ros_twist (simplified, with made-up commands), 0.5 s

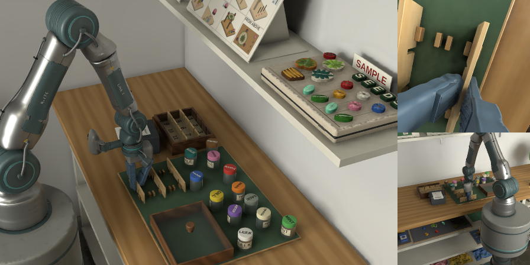R 375 -156 32, 0 -1 -100, -79 61 -1, 4. Base. Camera -811 -1006 1201, 74 39 -56, 47 -88 1

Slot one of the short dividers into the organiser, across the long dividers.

twist: {linear: {x: -0.001, y: 0.000, z: 0.060}, angular: {x: 0.00, y: 0.00, z: 0.00}}
gripper: {position: 0.000}
cmd_vel: {linear: {x: 0.000, y: 0.000}, angular: {z: 0.000}}
